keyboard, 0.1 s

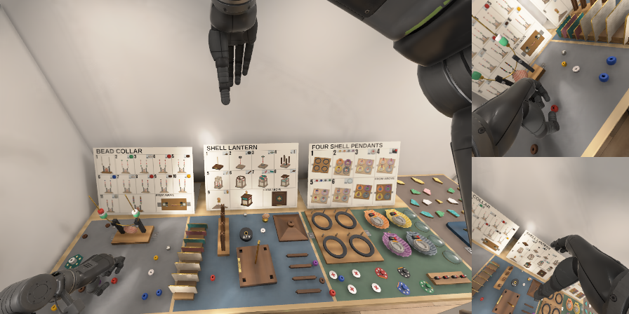R -20 96 354, 0 100 0, -5 0 100, 96, tips 15 -12 123, 21 106 124, 4 106 125, -13 107 122, -28 104 102. L -400 658 210, 0 100 0, -34 0 -94, 13, tips 17 -28 107, 17 -67 108, 6 -44 74, -10 -40 66, -22 -39 60. Base. Head -3 36. Camera 675, 0 60 80, 100 0 0

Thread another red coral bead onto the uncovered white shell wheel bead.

L> f6 x1
